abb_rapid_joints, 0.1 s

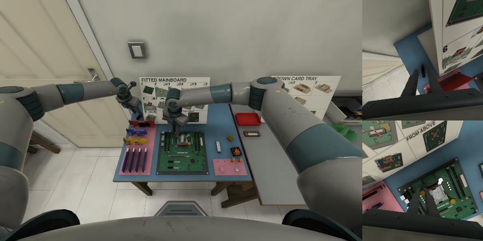R joints 77 11 -101 93 -104 77 -60, 554 32 72, 0 0 -100, -59 -81 0, 17. L joints 78 41 -102 80 -102 57 -156, 717 295 56, 20 -7 -98, -35 -94 0, 29. Torso joints 804. Base. Head 0 52. Camera 133 2 722, 61 0 -79, 0 -100 0
T_ROB_R: MoveAbsJ [76.9,11.3,-101.4,92.6,-103.9,76.6,-59.5], vmax, fine, tool0;
T_ROB_R: g_MoveTo 16.7;
T_ROB_L: MoveAbsJ [77.6,40.7,-102.2,80.2,-102.0,57.3,-156.0], vmax, fine, tool0;
T_ROB_L: g_MoveTo 29.5;
Set_torso [804.4];
Set_base [0.0,0.0,0.0];
Set_head [-0.1,51.9];

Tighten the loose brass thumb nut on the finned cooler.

T_ROB_R: MoveAbsJ [74.5,11.9,-98.1,92.8,-106.2,79.5,-22.2], vmax, fine, tool0;
T_ROB_R: g_MoveTo 10.8;
Set_base [0.0,-0.1,0.0];
